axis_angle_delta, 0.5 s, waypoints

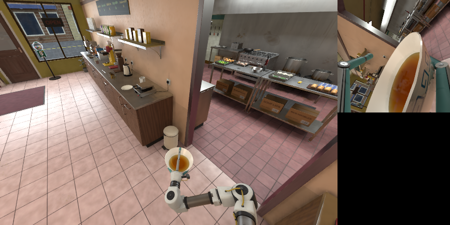R 692 -84 163, 98 -19 -5, -5 1 -100, 139, tips 0 -76 199, 66 39 199, -65 38 199. Base. Head 0 36. Camera 115 -7 984, 81 0 -59, 0 -100 0

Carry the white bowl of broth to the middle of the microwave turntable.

position: 0.0 0.0 0.1; rotation: 0.04 1.00 -0.01 0.7; gripper: 12.5; thumb: 0.0 -0.1 0.0; index: -0.4 -0.4 0.1; middle: 0.4 -0.4 0.2
base: 2.2 0.2 -1.7
head: -0.2 0.0
